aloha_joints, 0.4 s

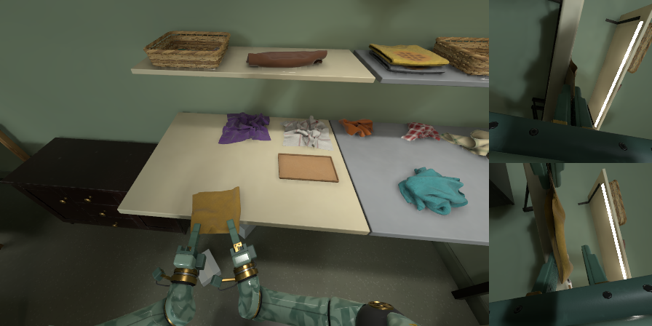R joints 29 4 -95 62 -70 -80 59, 411 79 831, 89 42 19, -21 -2 98, 34. L joints 1 32 -60 93 -73 -75 52, 393 185 827, 100 2 4, -4 0 100, 3. Torso joints 371. Base. Head 6 46. Camera 135 8 1409, 69 7 -72, 10 -99 0
[0.024, 0.561, -1.040, 1.631, -1.268, -1.307, 0.908, 0.03, 0.502, 0.075, -1.658, 1.087, -1.214, -1.402, 1.037, 0.31, 0.371, 0.000, 0.000, 0.000, 0.101, 0.800]

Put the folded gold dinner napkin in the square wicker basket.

[0.024, 0.561, -1.040, 1.632, -1.267, -1.306, 0.907, 0.00, 0.505, 0.108, -1.650, 1.179, -1.163, -1.354, 0.956, 0.21, 0.371, 0.000, 0.000, 0.000, 0.101, 0.801]
